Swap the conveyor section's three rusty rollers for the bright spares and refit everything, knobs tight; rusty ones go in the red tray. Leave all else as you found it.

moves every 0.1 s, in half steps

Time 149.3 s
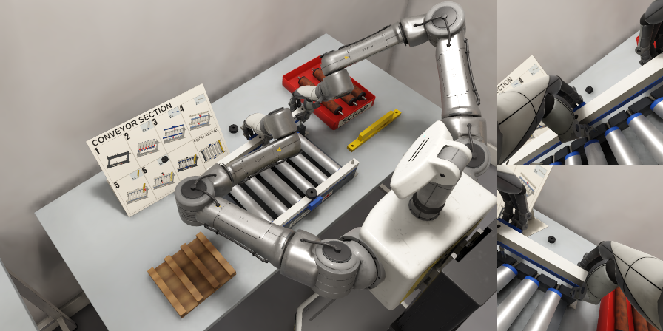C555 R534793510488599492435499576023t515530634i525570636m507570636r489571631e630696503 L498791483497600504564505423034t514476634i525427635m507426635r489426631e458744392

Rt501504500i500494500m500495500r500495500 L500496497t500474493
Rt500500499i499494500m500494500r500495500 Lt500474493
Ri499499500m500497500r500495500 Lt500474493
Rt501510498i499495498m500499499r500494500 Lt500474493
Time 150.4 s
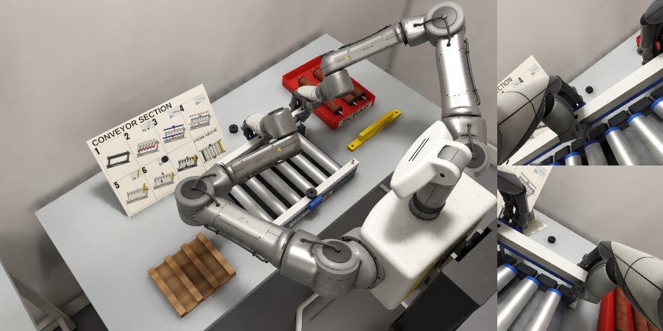C555 R534793510489599492435499576017t515532634i526565635m506565635r489565632e630696503 L498791483497600504564505423034t514476634i525427635m507426635r489426631e458744392

R502502499t502521493 L500500497t499474493
R500508500501498502500t502521493 L502506496500498500500t499474493
R500514500t502521493 L502512496500496500500t499474493
R500516500t502521493 L500514497t499474493
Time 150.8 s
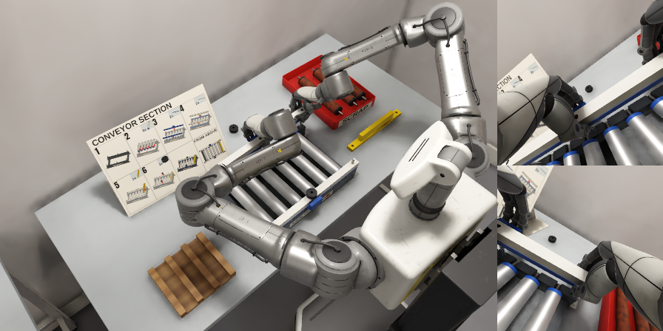C555 R534795510488599492434498575017t516532634i525565636m506565635r489565632e629697504 L499793483497600504565505424034t514476634i525427635m507426635r489426631e458745393

R500516497t502521493 L500514497t499474493
R500514497t502521493 L500512497t499474493
R503512497t501521493m500496498 L502506496t499474493
R502504499t501521493 L502500499t499474493
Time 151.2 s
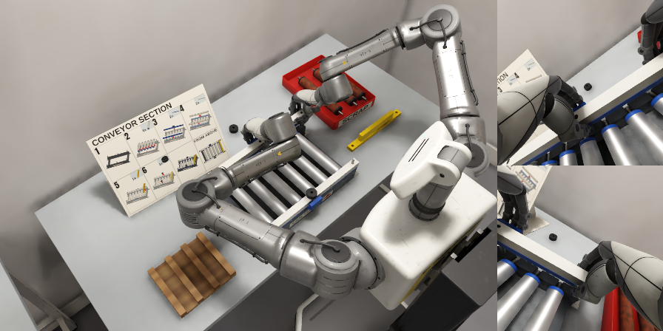C555 R534798510488599492434498575017t516532634i525565636m506565635r489565632e628699504 L498796482497600504565505424034t514476634i525427635m507426635r489426631e458747392

R503500497t501521493 Lt499474493
Rt501521493 Lt499474493
Rt501521493r500494498 Lt499474493
Rt501521493 Lt499474493
Rt501521493 Lt499474493
R502500499t501521493e490498500 L503498497t499474493
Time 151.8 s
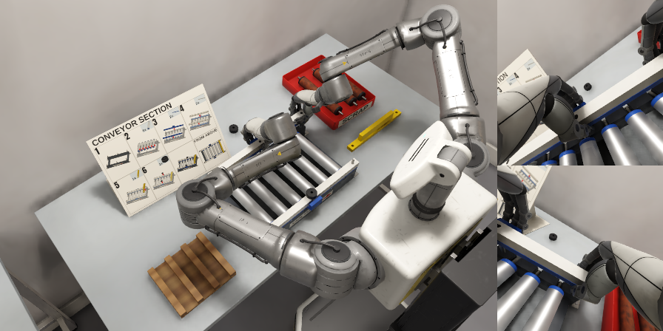C555 R534798510488599492434498575017t516532634i525565636m507566635r489565632e628699505 L498796483497600504565505424034t514476634i525427635m507426635r489426631e458747392

R503506500500500500500t501521493 L503502497t499474493
R503510500t501521493 L502506499t499474493
R503514500t501521493 L502510499t499474492
R503512500t501521493 L502510499t499474492
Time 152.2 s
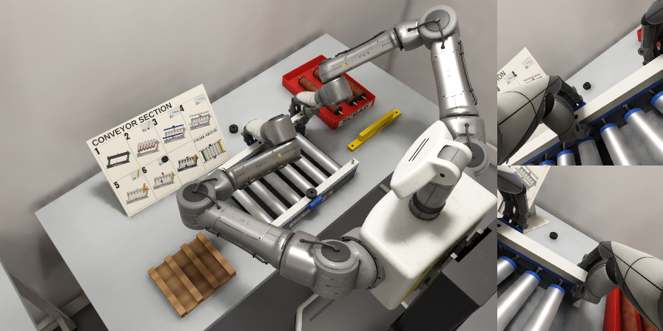C555 R534800510488599492434498575017t516532634i525565636m507566635r489565632e627700505 L498799483497600504565505424034t514476634i525427635m507426635r489426631e458748392

R503512500t501521494 L503510497t499474493
R503508500t501521494 L503506497t499474493
Rt501521494r500494497 Lt499474493m499508497
R503500500t501521493 Lt499474493
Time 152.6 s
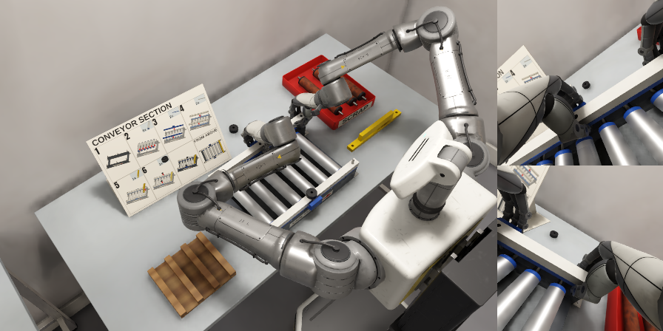C555 R534802510488599492434498575017t515532634i525565636m507566635r489565632e627701505 L498800483497600504565505424034t514476634i525427635m506426635r489426631e459750392

Rt501521493 Lt499474493
Rt501521494r500495498 Lt499474493
Rt501521494m500496499 Lt499474493
Rt500521494 Lt499474493
R503502500t500521493 L502502499t499474493
R501510502t500521493 L502510499t499474493
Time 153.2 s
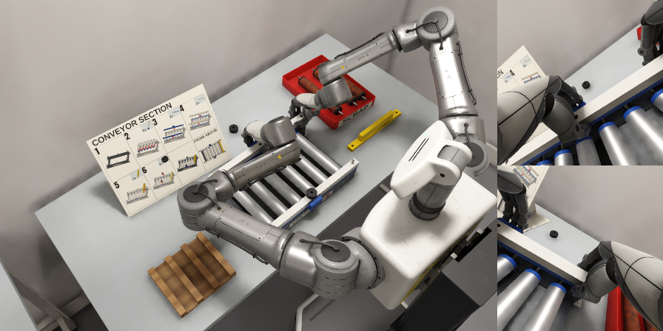C555 R534802510488599492434498575017t515532635i525565636m507566635r489565631e627702505 L498800483497600504565505424034t514476634i525427635m506426635r489426631e459750392

R501518502t500521493 L502518499t499474493
R501522502t500521493 L502522499t499474493
R503522500t500521493 L502524499t499474493
R503520500t500521493 L502520499t499474493e504512502
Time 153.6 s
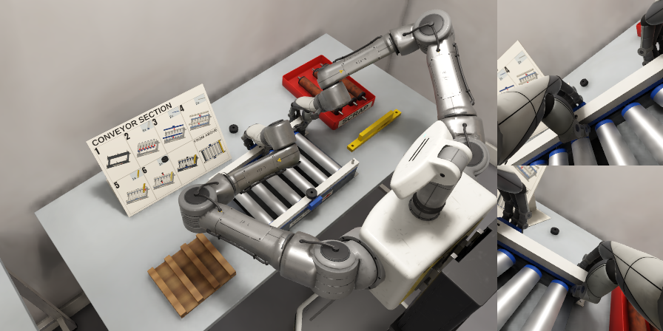C555 R534807510488599492434498575017t516532634i525565636m507566636r489565631e625705506 L498805483497600504565505424034t514476634i525427635m506427635r489426631e459753392

R503512500t500521493 L502514499t499474493e503504503
R501506502t500521493 L502506499t499474493
Rt500521493 Lt499474493
Rt500521493 Lt498474493
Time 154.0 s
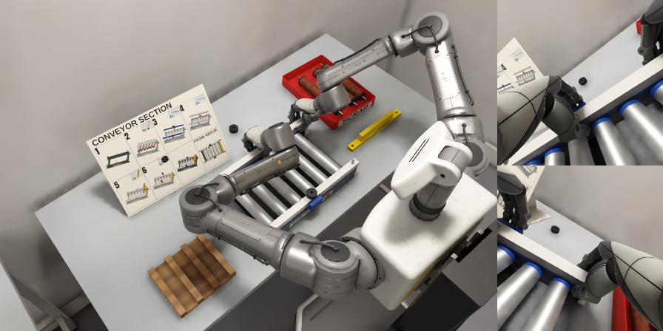C555 R534809510488599492434498575017t515532634i525565635m507565635r489565631e625706507 L498807483497600504565505424034t514477634i525427635m506426635r489426631e459753392

Rt500521493 Lt498474493
Rt500521493i499491497 Lt498474493
Rt500521493 Lt498474493
Rt500511497i499495498m500498499r500498499 L502500499t499487497i499506498m500504499r500501500
R503500500t500500501i499500500m500499500r500500501 Lt500499500i500501500m500501500r500501500
Rt500499500i500501500m500501500r500501500 Lt500501500i500499500m500499500r500499500
Ri500501500m500501500
Rt500500499i500501500m500502500r500501499 Lt500500499i500499500m500499500r500498500
Ri500501500m500502500r500502500 Lt500501500i500499500m500499500
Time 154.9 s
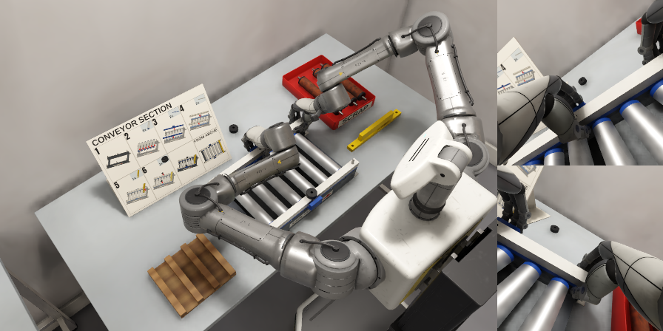C555 R534809511488599492434498575021t515529634i525567636m507567635r489566631e625706507 L498807483497600504565505424038t514479634i525425635m506425635r489425631e459754392

Rt499496500i500505500m500505500r500505500 Lt499504500i500495500m500494500r500495500
Rt499493500i500509500m500509500r500510500 Lt499504500i500493500m500493500r500493500
Rt499493500i500509500m500509500r500510500 Lt500502500
Rt500497500
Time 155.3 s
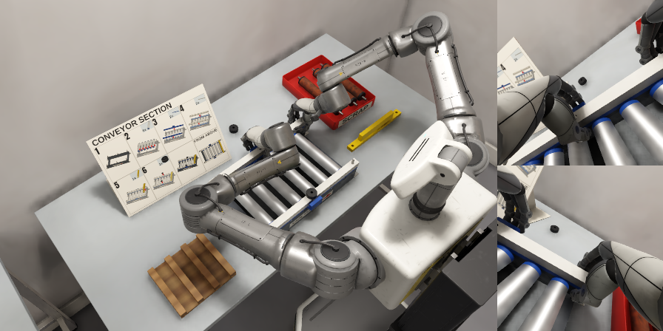C555 R534809511488599492434498575035t514523634i525575636m507575636r489575631e625706507 L498807483497600504565505424048t513482634i525419635m506418635r489418631e459754392

Rt500501500 Lt500499500
Lt500499500
Lt500499500
L500496497
R500488497 L500488497
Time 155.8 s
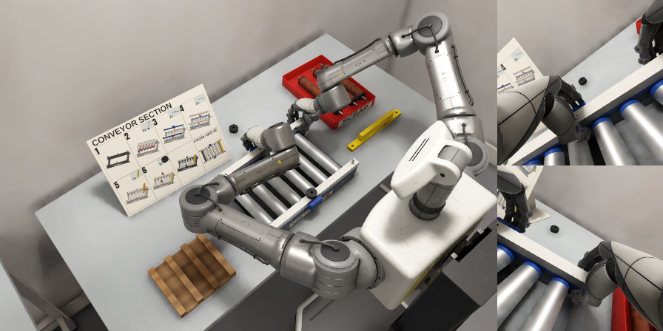C555 R534809511488599492434498575037t514524634i525577636m507578636r489578631e625706507 L498807483497600504565505424047t513481634i525418635m506418635r489417631e459753392

R500474497 L500474497
R503454497500502500500 L500458500
R509436498500508500500e512458486 L497442505
R526428500502530499500 L483440527
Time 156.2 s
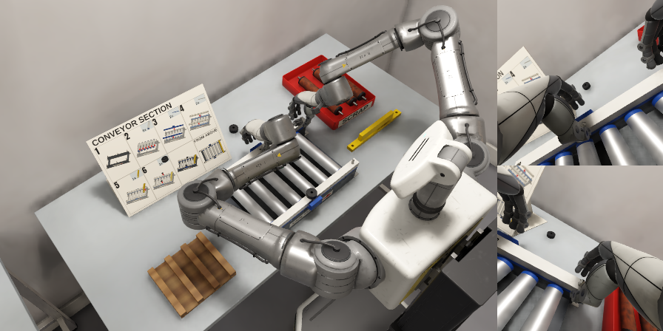C555 R535798511488599493438498578037t514524634i525577636m507578636r489578631e628700505 L498797484497600504565505424047t513481634i525418635m506418635r489417631e459749393

R548430500500560497500 L459448558499500498500
R567438500501582494500 L444466586496500498500e522472537
R572446504501590494500e488460482 L435482598496500498500e530476547
R572454504501590494500e479466483 L435504598499500498500e537494550
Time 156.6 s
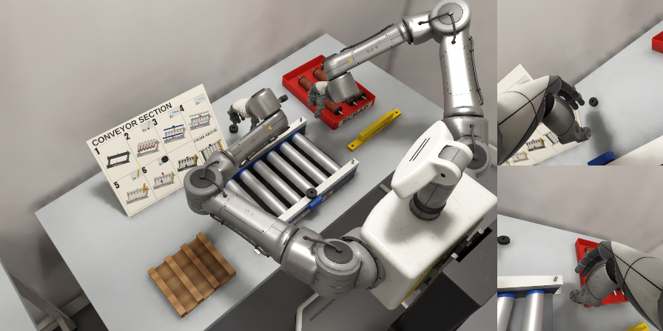C555 R549786512487599500492499600037t514524634i525577636m507578636r489578631e630691501 L486792503499600500565501424047t513481634i525418635m506418635r489417631e463742400

R574462502499590493500e477476488 L439532590500500497500e543518550
R574472502498592491500e475488492 L448562575e546536545
R574480502498592491500e478498498 L458584559503500500500
R572490504497592493500e483508504 L470580542
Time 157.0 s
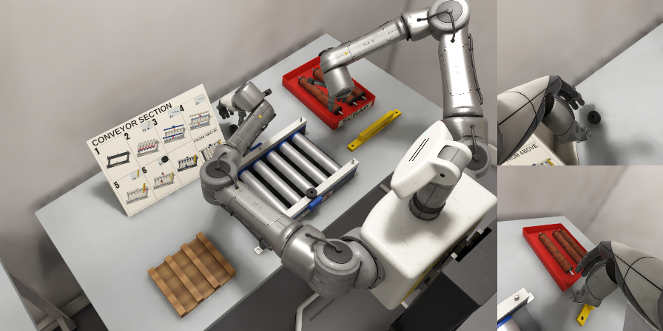C555 R563781513492600505548500588037t514524634i525577636m507578636r489578631e628687499 L476803517501600499565499424047t513481634i525418635m506418635r489417631e472747410

R572496504496592495500e491514508 L482556525
R575502504496592495500e502520512 L490532510501500502500
R575506504496592495500e513524513 L496516501
R575516504495592497500
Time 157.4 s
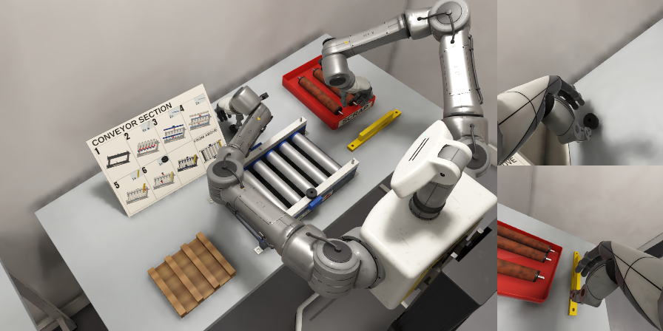C555 R581781515498600506595500531037t514524634i525577636m507578636r489578631e630690501 L473812521501600499565499424047t513481634i525418635m506418635r489417631e476752413

R576528506495592497500 L500500497
R576542508494592499500
R575558507496592501500
R573570505496590501500e551554516
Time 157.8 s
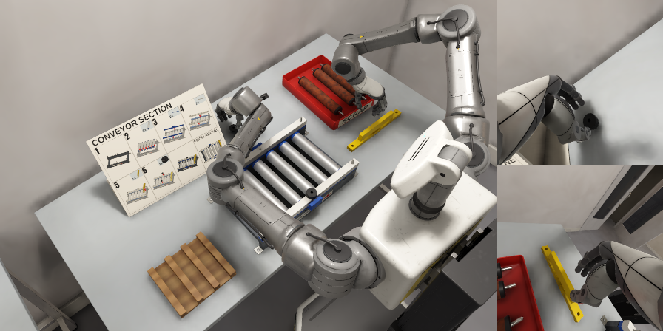C555 R597792517501600502593500464037t514524634i525577636m507578636r489578631e641700504 L474812521500600499565499424047t513481634i525418635m506418635r489417631e476752413

R573578505496586501500e553554511
R561570502498572501500e549548507
R542550502498550501500e534536504
R523528500498528501500
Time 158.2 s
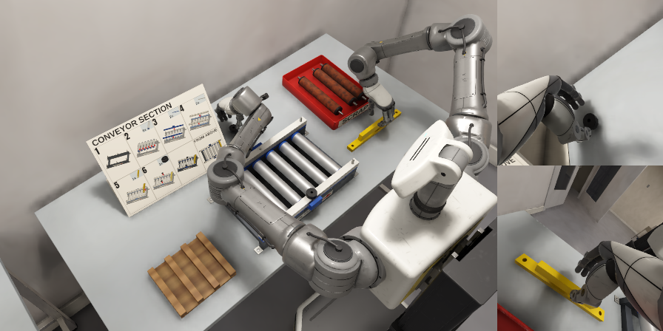C555 R608805518500600500567499426037t514524634i525577636m507578636r489578631e651709506 L474812521500600499565499424047t513481634i525418635m506418635r489417631e476752412

R509510498501512502500
R503502497
R500498497
hold
hold
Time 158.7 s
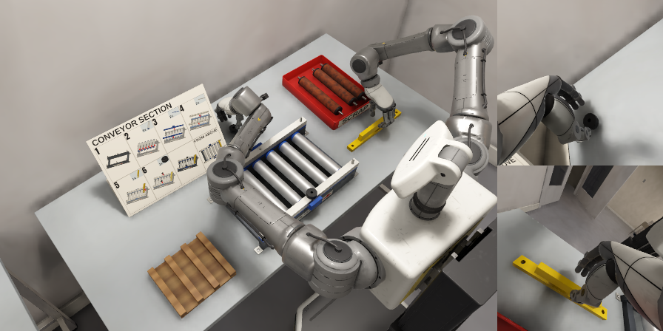C555 R608806518500600500565500424037t514524634i525577636m507578636r489578631e653710505 L474812521500600499565499424047t513481634i525418635m506418635r489417631e476752413

R499510496 L502508496
R497524497500502500500 L502518496
R499534498 L502530496501500502500
R499538498 L501534494
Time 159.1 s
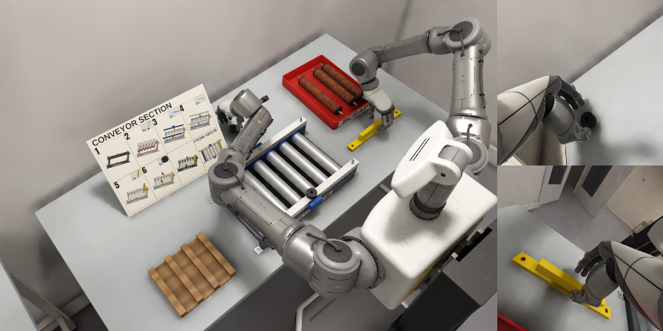C555 R608811518500600500564500423037t514524634i525577636m507578636r489578631e651712506 L474816521500600500565500424047t513481634i525418635m506418635r489417631e476755413

R500536497 L501532494
R501528494500500500500 L500522497
R499514496 L502512496
hold
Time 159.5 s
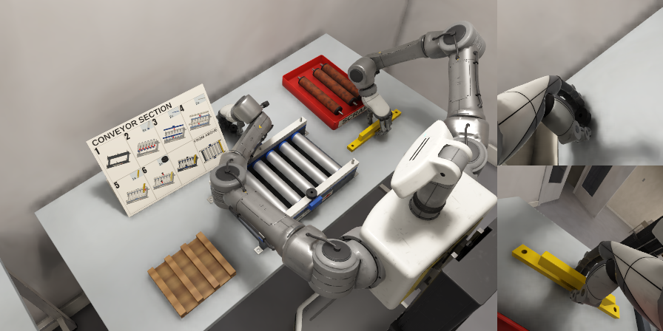C555 R608817518500600500564500423037t514524634i525577636m507578636r489578631e649716508 L474821521500600500565500424047t513481634i525418635m506418635r489417631e477758412

L499498496
hold
Rt500503500i500498500m500498500r500498500 Lt500498500i499501500m500501500r500502500
Rt501506500i500494500m500494500r500495500 Lt501495500i499505500m500505500r500505500
Rt501506500 Lt501492500i500508500m500508500r500508500
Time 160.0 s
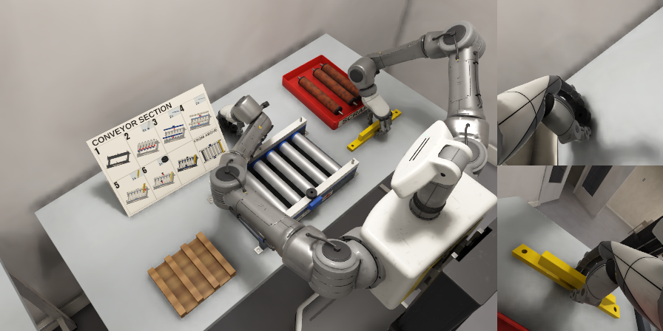C555 R608817518500600500564500423032t515527634i525575636m507575636r489576631e649716508 L474821521500600500565500424044t514479634i525419635m506419635r489419631e477758412

Rt501505500i500494500m500494500r500495500 Lt502490500i500510500m500510500r500510500
Rt501504500i500494500m500494500r500495500 Lt500498500i500501500m501500500r500505500
Rt501504500i500494500m500494500r500495500 Lt500493498i500503499m500501499r500504500
Rt501504500i500494500m500494500r500495500 Lt501486496i499506498m500503498
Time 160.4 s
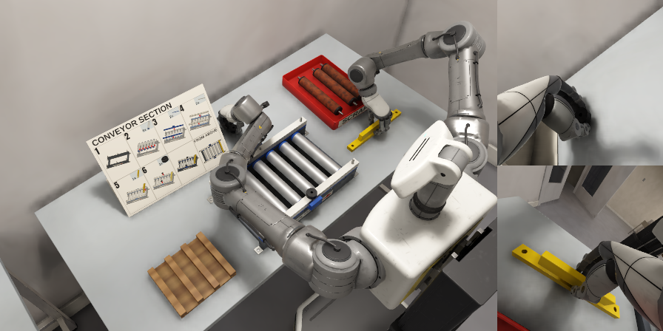C555 R608817518500600500564500423018t516533634i525567636m507567636r489569631e649716508 L474821521500600500565500424032t515473634i525425635m507424635r489428631e477758412

R500498497t501504500i500494500m500494500r500495500 Lt501482495i499510498m500506498
Rt501504500i500499500m500494500r500495500 Lt501484496
Rt500504499i499497499m499498499r500494500 Lt501485497i499510498m500507499r500501500
Rt501512496i499493497m499498498r500494500 Lt501484496i499511497
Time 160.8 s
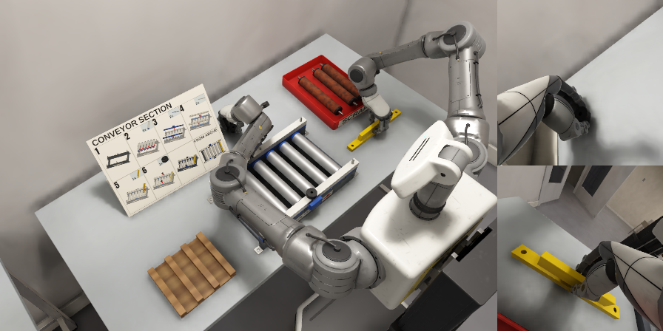C555 R608817518500600500564500423013t516534635i525564636m507563636r489564632e649716508 L474821521500600500565500424029t515470633i525426635m506425635r489429631e477758412

Rt502519493i498489496m499496497r500497499 Lt501484496r500502500
R500496497t502521492m500495497r500496498 L500496497t501483495i499511497m500508498
R500482497t502521493i498489496m500494498 L500482497t501483495
R500468497t502520493 L499468496t501483495
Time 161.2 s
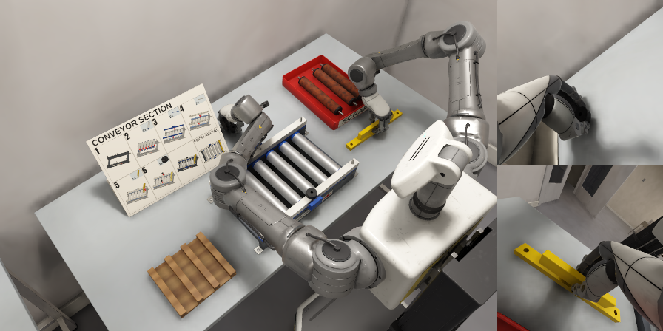C555 R608816518500600500564500423011t516536634i524563636m506563635r489562631e650715507 L474820521500600500565500424028t515470633i525427635m506426636r489431631e477758412

R499462496t501519494i499488496r500497499 L499462496t501483495
R499464496t501520494 L502466496t501483495
R500476497t501520493 L500476497t501483495
R499488498t501520493 Lt501483495
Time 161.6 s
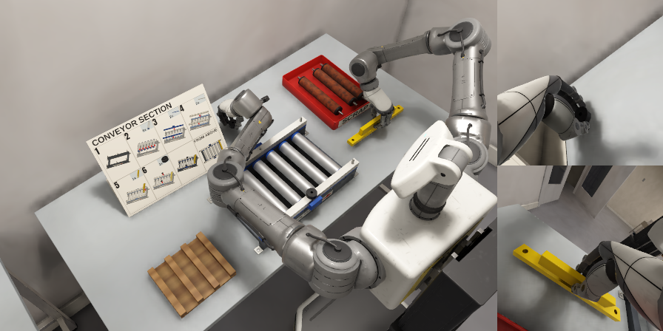C555 R608810518500600500564500423011t516536634i525563636m506563636r489562631e652712506 L474814521500600500565500424028t515470633i525427635m506426636r489431631e476754412

Rt501520493 Lt501483495
R499496498t501520493 L500498497t501483495
Rt501520493 Lt501483495
Rt501520493 Lt501483495
Rt501520493 Lt500483495
Rt501520493 Lt500483495
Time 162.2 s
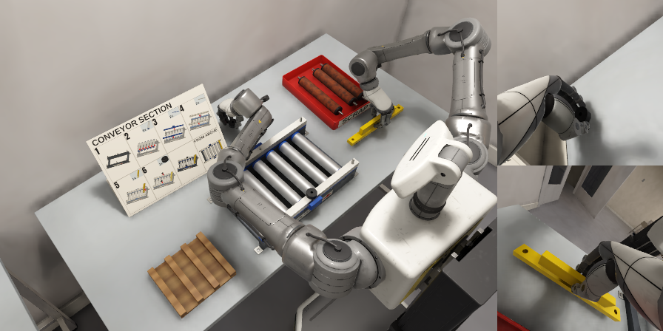C555 R608810518500600500564500423011t516536634i525563636m506563636r489563631e652712506 L474814521500600500565500424028t515470633i525427635m506426636r489431631e476754412

R498490494500498500500t501520493 L502490493t500483495
R491476492500492500500t501520493 L506476485502502499500t500483495e489486493
R482454487500482500500t501520493 L514450473502506499500t500483495e476468486
R468428477500472500500t501520493 L521424460500510500500t500483495
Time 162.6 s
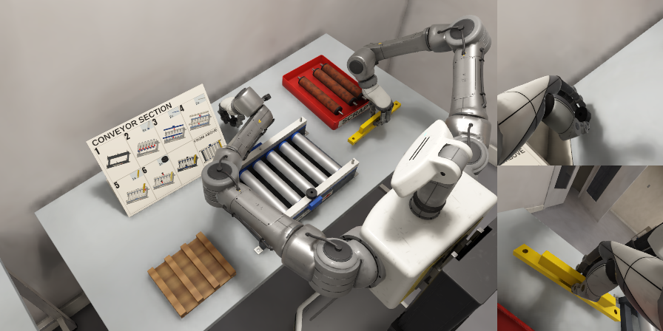C555 R605803516500600499571500430011t516536634i525563636m506563636r489563631e651710506 L476807518500600501563501422028t515470633i525427635m506426636r489431631e472751410

R459408471500464500500t501520493e468452492 L532410444500512500500t500483495
R452400469502458499500t501520493e461446490 L542418425499516498500t500483495
R440408464500448497500t501520493e447452491 L551444410499522498500t500483495
R428428455500436497500t501520493e425460493 L558474400497524500500t500483495
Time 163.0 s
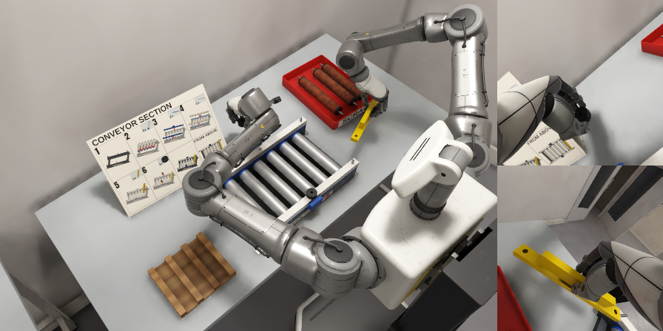C555 R594784510500600500591500458011t516536634i525563636m506563636r489562631e645699503 L486793502499600502552502414028t515470633i525427635m506426636r489431631e462743399

R415454448500426497500t501520493e408466494 L563492396496526498500t500483495m500508497
R408478446502420499500t500520493e400474493 L561498397497526497500t500483495
R408496446500420500500t500520493e397482490 L552500415497520497500t500483495
R409504445500420500500t500520493e398486485 L536500440497514497500t500483495
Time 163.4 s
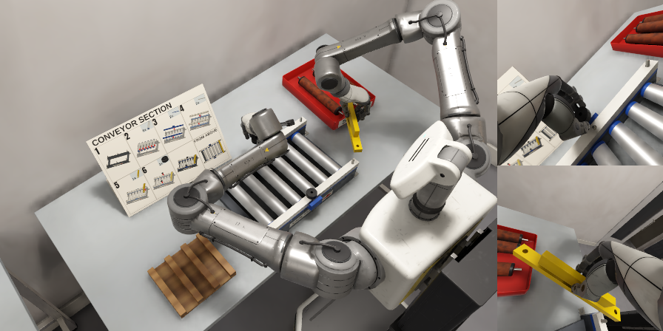C555 R575781499501600501599499516011t516536634i525563636m506563636r489562631e625692502 L497793483500600501538501407028t515470633i525427635m507426635r489431631e454742386

R412510445500420500500t500520493 L522498467497508500500t500483495
R417516448500424500500t500520493 L509498485497504500500t500483495
R432516457501438502500t500520493m500495498 Lt500483495
R456512471501458502500t500520493 L503498497t500483495
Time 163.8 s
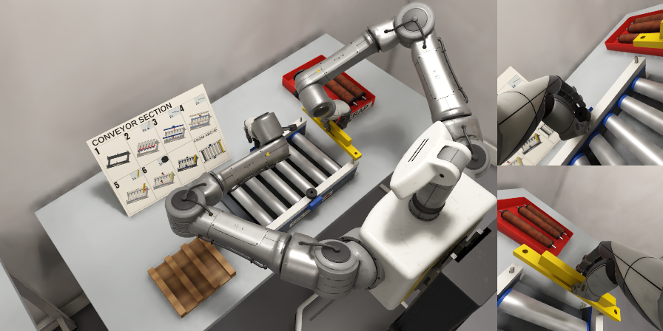C555 R559784489501600502579498562011t516536634i525563636m507563636r489563632e606691498 L499793480500600500535500406028t515470633i525427635m507426635r489431631e453742384

R476506483500478503500t500520493 Lt500483495
R494502492500490503500t500520493 Lt500483495
Rt500520493 Lt500483495
R502498499t500520493 Lt500483495
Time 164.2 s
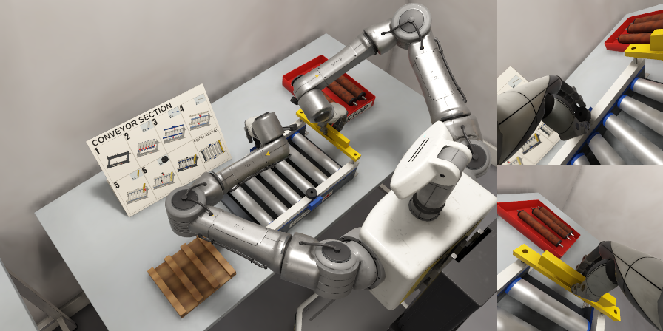C555 R557785488500600502574499568011t516536634i525563636m507563636r489563632e604692497 L499793480501600500535500406028t515470633i525427635m507426635r489431631e453742384

Rt500520493 Lt500483495
Rt500520493 Lt500483495
Rt500520493i498489496 Lt500483495
R503500500t500520493 L502502499t500483495
R503508500500502500500t500520493 L500512500t500483495
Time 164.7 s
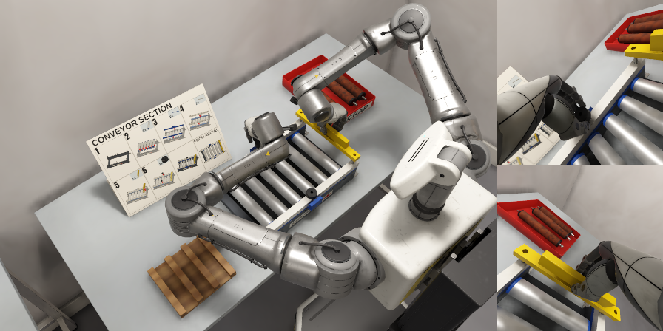C555 R556785488500600502574499567011t516536634i525563636m507563636r489563632e604692497 L499793480501600500535500406028t515470633i525427635m507426635r489431631e453742384

R503514500t500520493 L501518502501500502500t500483495
R502516499t500520493 L501518502t500483495
R502516499t500520493r500496498 L502514499500506500500t500483495
R502518499t499520493 L500510497500514500500t500483495
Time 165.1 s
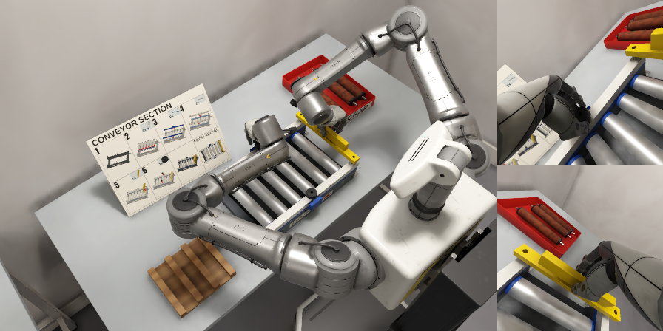C555 R557789488500600501575499567011t516536634i525563636m507563636r489562631e602694498 L499796480500600500534500406028t515470633i525427635m507426635r489431631e453745384

R502518499t499520493 L500508497500532500500t500483496
R502516499t499520493r500497499 L500508497500554500500t500483496
R500512497t499520493 L499508496500574500500t500483496
R500506497t499520493 L499506496500584500500t500482496i498510498e489462480
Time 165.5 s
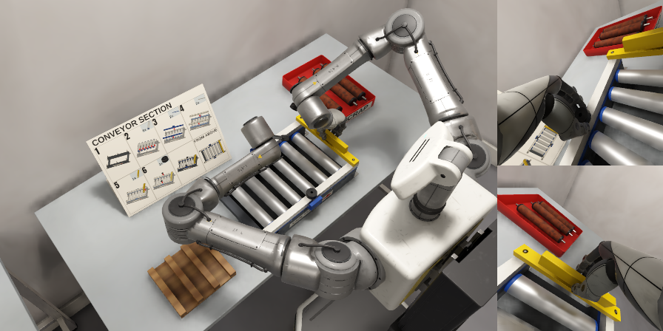C555 R557793488500600502574499567011t516536634i525563636m507563636r489562631e601697498 L499797480500600500506500400028t515472634i525429634m506428634r489431631e451743379

Rt499520493 L499502498500586500500t501480494i498508498m500504499
Rt499520493 L497502500499588498500t501480494
Rt499520493 L497500500499586498500t500480494
Rt499520493 L498498501502580499500t500481495
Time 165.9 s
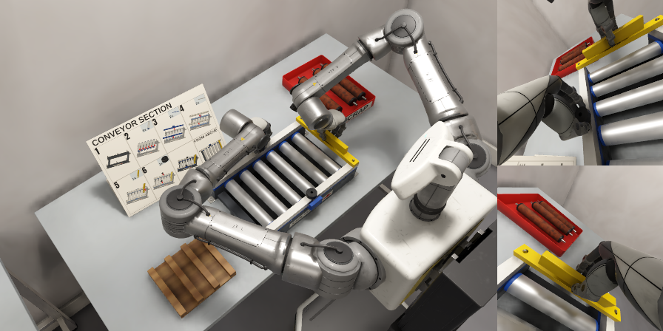C555 R557794488500600502575499567011t516536634i525563636m507563636r489563631e601697498 L499797480500600500439499421028t515472634i525428635m506427634r489431631e451733380

Rt499520493 L500494500502568499500t500481495
Rt499520493 L500492500499548498500t500481495
Rt499520493 L501492502500528500500t500481495i499510498
Rt499520493 Lt500482495
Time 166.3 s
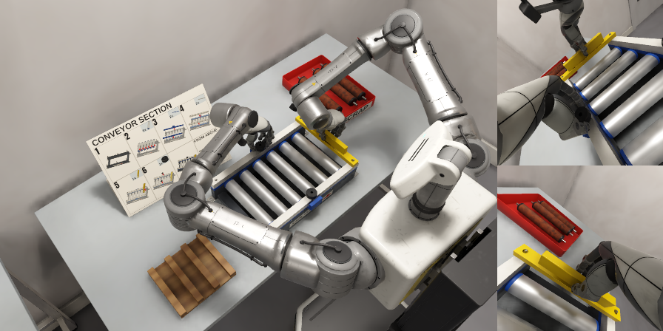C555 R556794488500600502574499567011t516536634i525563636m507563636r489563631e601697498 L499797480501600500414501448028t515471634i525427635m506427635r489431631e453737385

Rt499520493 Lt500481495
Rt499520493 Lt500481494
Rt499520493 Lt500481494
Rt498520493 Lt500481494
Rt498520493 Lt500481494
Rt498520493 Lt500481494
Rt498520493 Lt500481494
R503498500t498520493 Lt500481494
Rt498520493 Lt500481494
Rt498520493 Lt500481494
Rt498520493 Lt500481494
Rt498520493 Lt500481494
R503500497t498515495i499492497m500496498r500497499 Lt500486496i499508498m500504499
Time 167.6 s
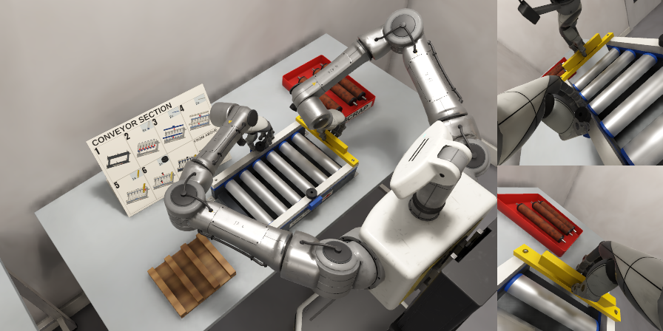C555 R557794488500600502575499567011t516536634i525563636m507563636r489563631e601697498 L499797480501600500414501449028t515471634i525427635m506427635r489431631e454737385

Rt499505498i500497499m500499499r500499500 L501496502t500495499i500503500m500501500
R502498499t500499500i500501500m500501500r500501500 L501500502t500501500i500499500m500499500
R502496499 Lr500499500
R502494499i500501500m500501500r500501500 Li500499500m500499500r500498500
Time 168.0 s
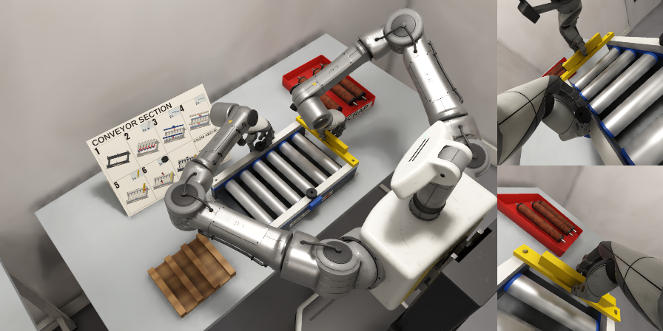C555 R557793488500600502575499567014t516534634i525564636m507564636r488564631e601697498 L499797480500600501414501449032t515473634i525426635m506426635r489431631e454737385

R502484499t500500499i500501500m500501500r500502500 Lt500501500i500499500m500499500
R503468500t500498500i500503500m500503500r500503500e511480494 L502498496t500502500i500497500m500497500r500496500
R510450512500494500500t499494500i500507500m500507500r500508500e531466493 L497498484t499505500i499495500m500495500r500493500
R521436529500488500500t498490500i500510500m500510500r500510500 L496498473m500496500r500492500
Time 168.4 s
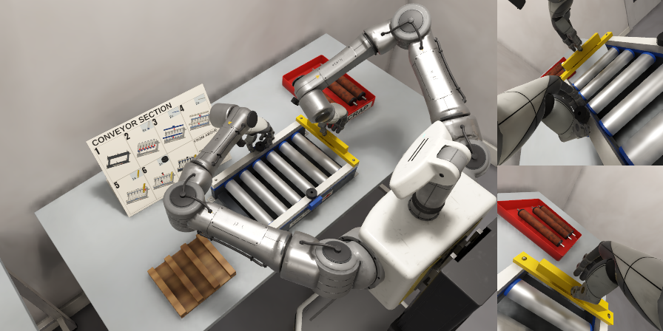C555 R558786490500600501572499569023t515529634i525569636m507569636r488569631e604692497 L498797478500600501414501449040t514477634i525421636m506420635r489425631e453737384

R538436554500478500500t498487499i500511500m500511500r500511500 L506498462t500503500i500498500r500494500
R553446576500470500500i500511500m500511500r500511500 L518498455
R563458591500464500500t499491500i500511500m500511500r500511500 L514498450m500505499
R565468594500462500500t499492501i500510500m500510500r500511500e622494502 L503500449m500504500
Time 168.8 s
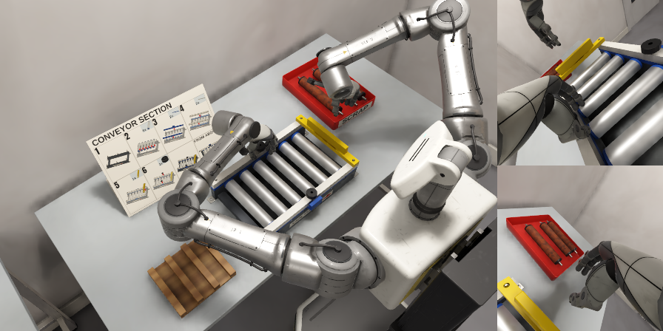C555 R569775507499600500555500584051t513517634i525583636m507583636r488583632e627686498 L501797470500600501414500449042t514478634i525421635m506421635r488414632e450736378

R561474589500464500500t499495501e614500495 L482500458m500501500r501507499
R554476583502468499500t500498500 L463500470499500498500t500499500r500508499
R540482563502476499500 L453500492r499509499
R524488540502484499500 L450500512r498509499e501500507
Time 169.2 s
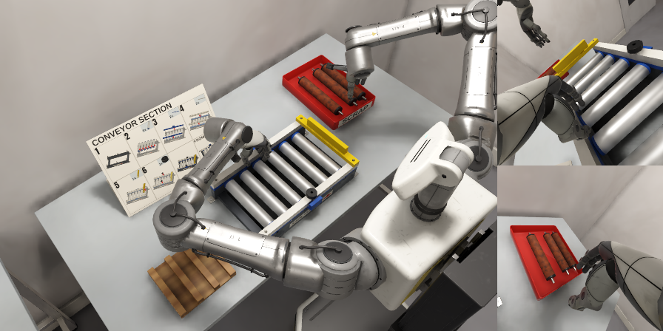C555 R579771522500600499536501593058t512513634i525588636m507588636r488589631e649687497 L494797465501600501413501450041t514478634i525421635m506421635r490423631e448736371

R511496520502492499500 L458500531r498504499
L468502541r499500500
L472500548m499496501r499497500
L479504550m499490503r500496501
